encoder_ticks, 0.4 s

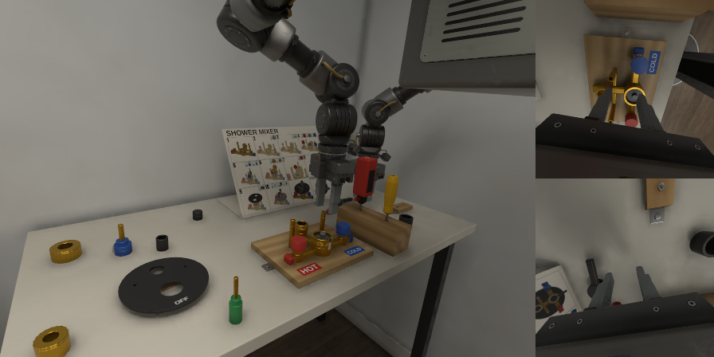R joints 79 17 -126 67 -49 4 41, 567 -227 57, 0 0 -100, -97 -26 0, 40. L joints 84 3 -121 106 -61 -14 -79, 393 59 126, 0 0 -100, -100 -1 0, 44. Torso joints 917. Base. Camera -144 478 386, 87 -41 -29, -42 -91 4
2943,2239,612,2812,1485,2093,2509,40,3004,2087,669,3253,1354,1885,1154,44,917,0,0,2048

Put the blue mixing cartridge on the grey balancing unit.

2944,2240,613,2814,1485,2093,2510,40,3018,2272,666,3283,1371,1883,1283,44,916,0,0,2048
